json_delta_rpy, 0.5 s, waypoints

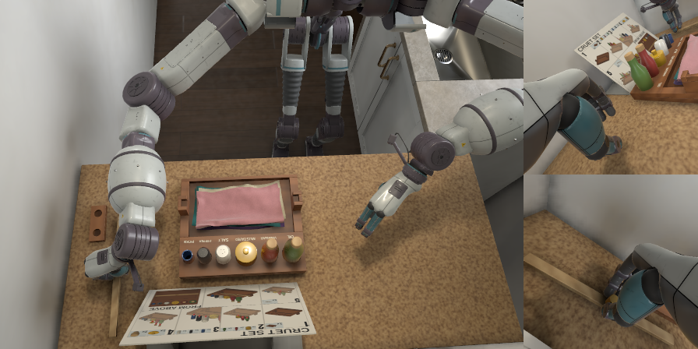R 826 -665 31, 0 2 -100, 5 -100 -2, 12, tips 22 41 153, 30 74 154, 6 74 155. L 710 41 131, 23 -19 -95, -72 62 -30, 40, tips 21 -28 153, 30 -88 155, 6 -88 154. Base. Camera 1051 -296 1214, -41 4 -91, 2 100 3

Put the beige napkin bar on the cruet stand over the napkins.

{"right": {"position": {"x": 0.0, "y": 0.0, "z": -0.1}, "grip": 0.00, "thumb": {"thumb_x": 0.9, "thumb_y": 11.3, "thumb_z": -3.2}, "index": {"index_x": 0.1, "index_y": -8.1, "index_z": -1.9}, "middle": {"middle_x": 0.5, "middle_y": -4.5, "middle_z": -1.8}}, "left": {"thumb": {"thumb_x": 0.2, "thumb_y": -0.3, "thumb_z": 0.0}, "index": {"index_x": 0.0, "index_y": 0.8, "index_z": 0.0}, "middle": {"middle_x": 0.0, "middle_y": 0.4, "middle_z": 0.0}}, "base": {"forward": 0.1, "left": 0.0, "turn_left": 0.0}}
